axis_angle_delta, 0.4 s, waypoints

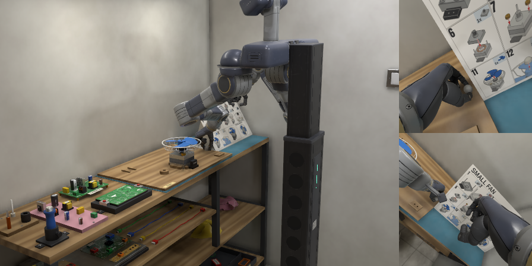R 358 -341 1049, 0 1 -100, 98 19 0, 14, tips 17 27 106, 17 68 108, 6 44 74, -10 41 66, -22 39 60. L 461 -205 852, 0 -21 -98, -100 2 0, 9, tips 14 -29 124, 16 -62 126, 6 -44 69, -10 -40 60, -21 -40 54. Base. Camera -680 1646 1476, 52 -82 -24, -84 -53 -2

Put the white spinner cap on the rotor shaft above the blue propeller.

right position: 0.0 0.0 0.0; rotation: -0.17 -0.24 0.96 0.8; gripper: 1.5; thumb: 0.0 -0.1 0.1; index: 0.0 0.0 0.0; middle: 0.0 0.0 0.0; ring: 0.0 0.0 0.0; little: 0.0 0.0 0.0
left position: 0.1 0.0 2.6; rotation: 0.95 -0.31 0.04 0.7; gripper: 0.0; thumb: 0.2 -1.4 -0.4; index: 0.2 1.4 -0.4; middle: 0.0 0.0 -0.4; ring: 0.0 0.0 -0.2; little: 0.0 -0.1 -0.3
base: 0.0 0.0 0.0
